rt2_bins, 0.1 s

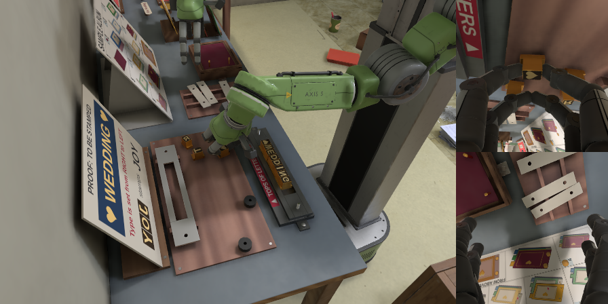R 460 -256 149, -1 0 -100, 42 91 0, 126, tips 18 -74 147, 18 74 147, -18 74 147, -18 -74 147. L 495 26 32, 6 -45 -89, 99 14 0, 16, tips 19 16 146, 18 -16 146, -18 -5 142, -18 6 142. Base. Camera 727 585 633, -28 -63 -72, -92 40 1

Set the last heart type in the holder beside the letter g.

0 128 128 128 128 128 128 0 128 128 128 128 128 128 128 128 128 128 128 128 128 128 128 128 128 128 254 128 129 129 128 126 130 128 125 131 128 131 131 128 128 128
